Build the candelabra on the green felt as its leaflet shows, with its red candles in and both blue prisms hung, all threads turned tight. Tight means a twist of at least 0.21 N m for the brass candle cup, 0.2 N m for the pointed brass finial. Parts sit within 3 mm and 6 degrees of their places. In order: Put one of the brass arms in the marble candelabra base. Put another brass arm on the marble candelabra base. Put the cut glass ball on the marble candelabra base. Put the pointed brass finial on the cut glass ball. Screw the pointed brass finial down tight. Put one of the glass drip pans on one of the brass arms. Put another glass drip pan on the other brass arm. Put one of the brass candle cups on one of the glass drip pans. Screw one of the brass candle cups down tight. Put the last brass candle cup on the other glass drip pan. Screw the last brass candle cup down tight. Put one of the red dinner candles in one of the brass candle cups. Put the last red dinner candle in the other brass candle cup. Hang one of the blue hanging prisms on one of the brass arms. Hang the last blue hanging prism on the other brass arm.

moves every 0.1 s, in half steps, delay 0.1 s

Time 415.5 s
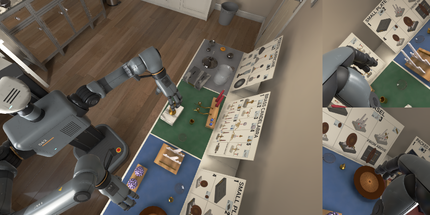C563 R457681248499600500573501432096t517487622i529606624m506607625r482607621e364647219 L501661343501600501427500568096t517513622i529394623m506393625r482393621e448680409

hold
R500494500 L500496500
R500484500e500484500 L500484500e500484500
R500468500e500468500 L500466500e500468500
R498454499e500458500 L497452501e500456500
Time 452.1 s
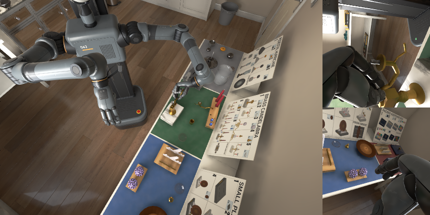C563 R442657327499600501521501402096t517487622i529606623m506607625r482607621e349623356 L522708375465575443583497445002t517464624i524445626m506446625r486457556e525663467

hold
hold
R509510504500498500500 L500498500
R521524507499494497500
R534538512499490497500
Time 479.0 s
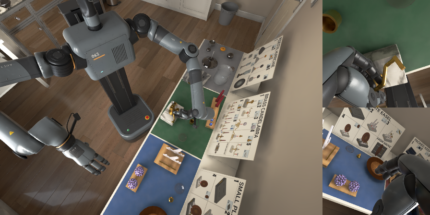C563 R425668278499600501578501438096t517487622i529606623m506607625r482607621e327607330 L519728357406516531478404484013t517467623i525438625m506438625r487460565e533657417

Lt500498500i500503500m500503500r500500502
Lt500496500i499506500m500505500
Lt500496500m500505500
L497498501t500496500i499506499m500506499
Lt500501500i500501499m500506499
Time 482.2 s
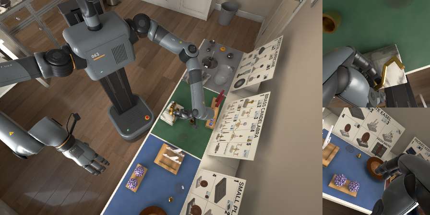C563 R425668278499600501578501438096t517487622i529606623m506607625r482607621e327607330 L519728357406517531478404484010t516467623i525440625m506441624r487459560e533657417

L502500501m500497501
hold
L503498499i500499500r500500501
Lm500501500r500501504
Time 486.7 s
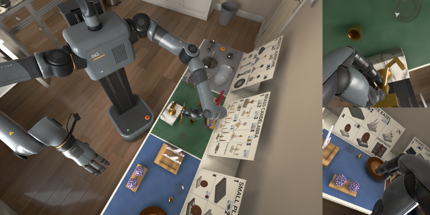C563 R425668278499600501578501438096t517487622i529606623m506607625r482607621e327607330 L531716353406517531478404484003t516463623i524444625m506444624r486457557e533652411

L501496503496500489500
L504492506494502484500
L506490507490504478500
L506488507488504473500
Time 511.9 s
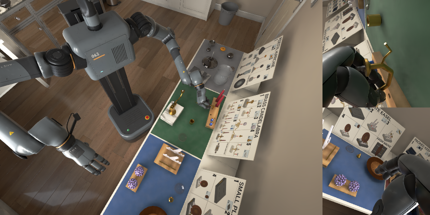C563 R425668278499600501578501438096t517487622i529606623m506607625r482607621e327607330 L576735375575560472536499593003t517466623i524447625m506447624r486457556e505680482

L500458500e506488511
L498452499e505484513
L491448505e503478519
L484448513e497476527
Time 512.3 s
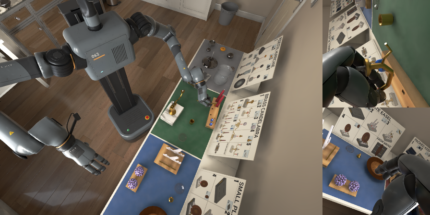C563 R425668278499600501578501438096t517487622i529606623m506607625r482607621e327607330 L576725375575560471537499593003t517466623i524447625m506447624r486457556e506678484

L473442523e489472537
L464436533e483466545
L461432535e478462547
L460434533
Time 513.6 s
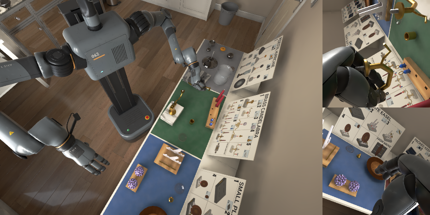C563 R425668278499600501578501438096t517487622i529606623m506607625r482607621e327607330 L560699387574560471537499593003t517466623i524447625m506446624r486457556e498661503

B500500516
B500500529
R502500501 L501500503 B500500531
B500500519
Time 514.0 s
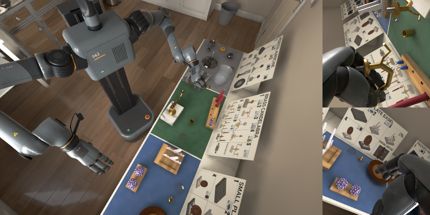C563 R430668279499600501581501441096t517487622i529606623m506607625r482607621e331607327 L562699393576560474533499594003t517466623i524447625m506446624r486457556e495661506

L500500500 B507500511
B522500517
B536501531
B543502540
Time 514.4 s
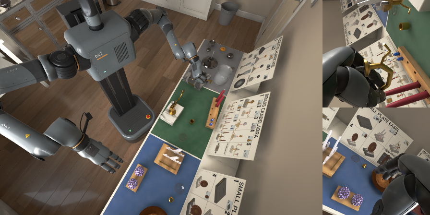C563 R440667279500600500584500445096t517487622i529606623m506607625r482607621e339607319 L565698400577560478528499596003t517466623i524447625m506446624r486457556e492661508

L511508496 B541501538
B530501526
B514500511
L486488507
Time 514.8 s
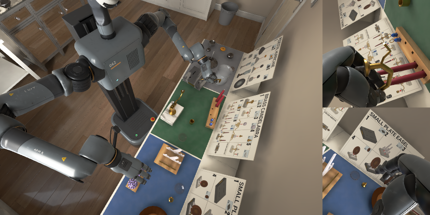C563 R471669268498600501589502455096t517487622i529606623m506607625r482607621e362607300 L581700403578561487517499599003t517466623i524447625m506446624r486457556e494661504

L488490503
hold
R506504496
hold
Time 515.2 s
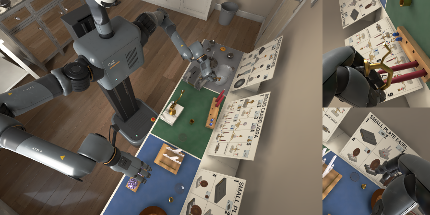C563 R468668269500600500589501455096t517487622i529606623m506607625r482607621e363607299 L579698403579560487517499599003t517466623i524447625m506446624r486457556e495661503

hold
hold
hold
hold
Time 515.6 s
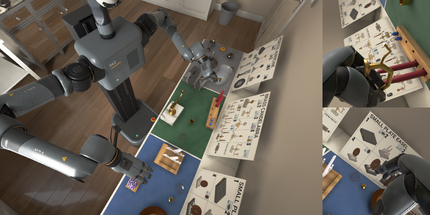C563 R469668269499600500589501455096t517487622i529606623m506607625r482607621e363607299 L580699403579560487517499599003t517466623i524447625m506446624r486457556e495661503

R503502499 L503502499
R500510500e500510500 L500510500t503483495i499513495e500510500
R499524502e500526500 L497524501e500524500
R497538501e500538500 L498538499e500538500
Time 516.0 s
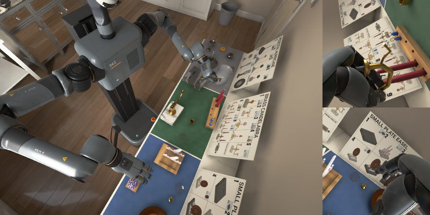C563 R469669269499600501589501455096t517487622i529606623m506607625r482607621e363608299 L580700403579560487517499599003t517466623i524447625m506446624r486457556e495662503

R500550500e501542498 L500548500e499546497
R501550498e501542498 L502550501e498546499
R501544498e501542498 L500544500e500542500
R500538500e500542500 L500538500e502540501
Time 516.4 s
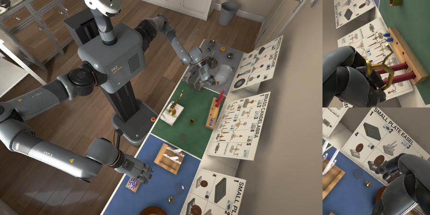C563 R469679269499600501589501455096t517487622i529606623m506607625r482607621e363617299 L580710403579560487517499599003t517466624i524447625m506446624r486457556e494671503

R499538502e500542500 L500538500e502540501
R500532500e499540502 L500532500m500504498e502536501
R500518500e499528502 L500518500e501522503
hold
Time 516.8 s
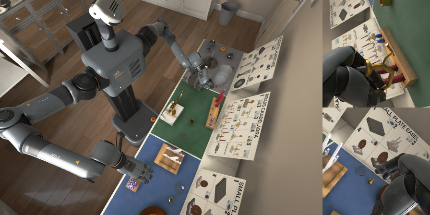C563 R469688269499600500589501455096t517487622i529606623m506607625r482607621e363626299 L580718403579560487517499599003t517466624i524447625m506446624r486457556e495680503

hold
hold
L500500500
hold
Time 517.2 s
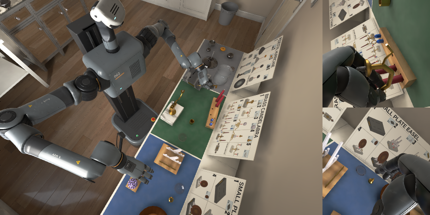C563 R469688269499600500589501455096t517487622i529606623m506607625r482607621e363627299 L580719403579560487517499599003t517466624i524447625m506446624r486457556e495681503

R500496500 L500494500
R500482500e500482500 L498480499e500482500
R500464500e500464500 L498464499e500466500
R500452500e500456500 L499452502e500454500
R500448500e499458502 L499450502e501452503
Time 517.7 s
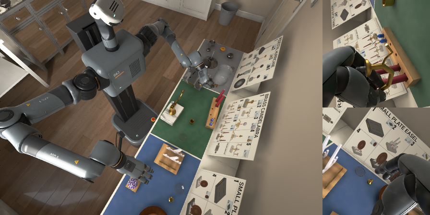C563 R469684269499600501589501455096t517487622i529606623m506607625r482607621e363623299 L580714403579560487517499599003t517466624i524447625m506446624r486457556e495677504

R498454499e499458502 L500456500e502456501
R498460499e500458500 L500460500e500460500
R500462500e500458500 L500458500e500458500
R500460500e500458500 L500458500e500458500
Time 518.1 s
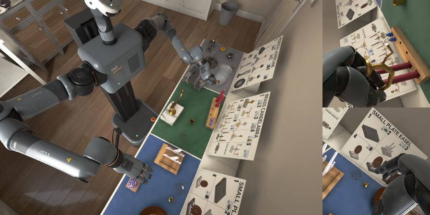C563 R469673269499600501589501455096t517487622i529606623m506607625r482607621e363614299 L580704403579560487517499599003t517466624i524447625m506446624r486457556e495667504

R499462502e500458500 L500464500e498460499
R499474502e501462498 L500474500e497468497
R500490500
hold
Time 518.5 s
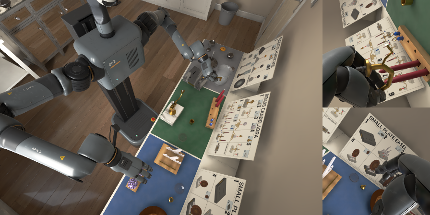C563 R469666269499600500589501455096t517487622i529606623m506607625r482607621e363605299 L580696403579560487517499599003t517466624i524447625m506446624r486457556e495659503

hold
hold
hold
Le503492503
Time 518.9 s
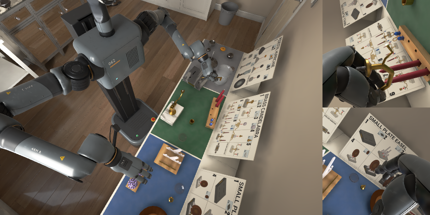C563 R469666269499600501589501455096t517487622i529606623m506607625r482607621e363605299 L580696403579560487517499599003t517466624i524447625m506446624r486457556e495659503

L499498502e516466509
Le526446511
L502500501e528440510
Le526448505
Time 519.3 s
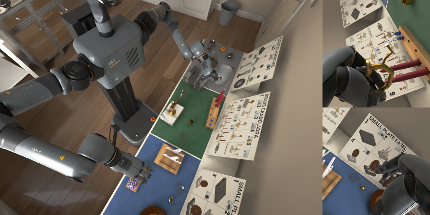C563 R469666269499600500589501455096t517487622i529606623m506607625r482607621e363605299 L580696403579560487517499599003t517466624i524447625m506446624r486457556e498652505

L500498500e523454501
L500498500499498497500e522456501
Le520458500
L500500500e519462497
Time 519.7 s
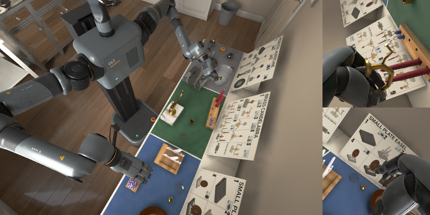C563 R469666269499600501589501455096t517487622i529606623m506607625r482607621e363605299 L580696403579560488517499599003t517466624i524447625m506446624r486457556e503642506

Le517466496
L501496498
L501492494499494502500e513484495
L498488488499486502500e516484494
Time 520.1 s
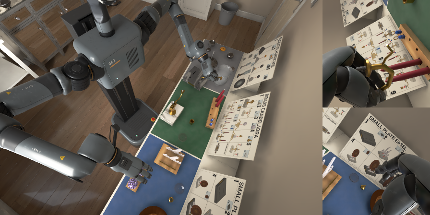C563 R469666269499600501589501455096t517487622i529606623m506607625r482607621e363605299 L580696403579560488516499599003t517466624i524447625m506446624r486457556e506635505

L496484483497482501500e523488488
L497480477497476501500e532490481
L497478472499470502500e545480471
L496474470499468502500
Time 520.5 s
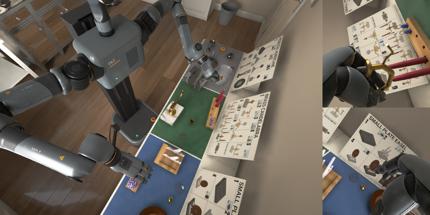C563 R469665269499600500589501455096t517487622i529606623m506607625r482607621e363605299 L580692399579561500500500600003t517466624i524447625m506446624r486457556e512632502

L493476466498470504500
L494474469498470504500e561454444
L498476475499472502500e551478452
L500478480498474499500e535528469
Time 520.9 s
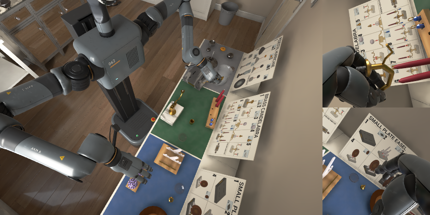C563 R469666269499600500589501455096t517487622i529606623m506607625r482607621e363605299 L579687394576562519476500597003t517466624i524447625m506446624r486457556e524625493

L497478477497474501500
L495476472499470502500
L487474464501468503500
L472478453499466502500
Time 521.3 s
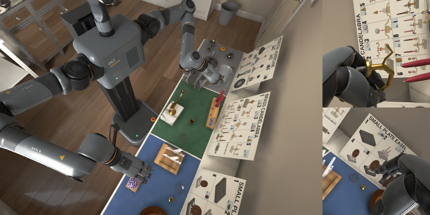C563 R469666269499600500589501455096t517487622i529606623m506607625r482607621e363605299 L579682390570562534455502589003t517466624i524447625m506446624r486457556e532638485

R499500497 L453482443499466502500
L434486437499468502500
L427490442499474502500
L445496461500484500500
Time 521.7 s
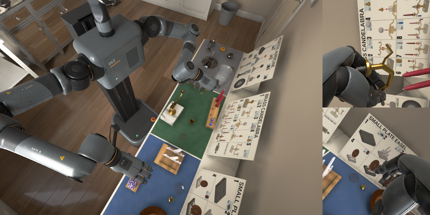C563 R469666269499600500589501455096t517487622i529606623m506607625r482607621e363605299 L567679378559564549435501576003t517466624i524447625m506446624r486457556e540659462

L462498471500494500500e519488445
L470498474500498500500e550404459
L477500483500494500500e559356460
L482500490500492500500e541358459
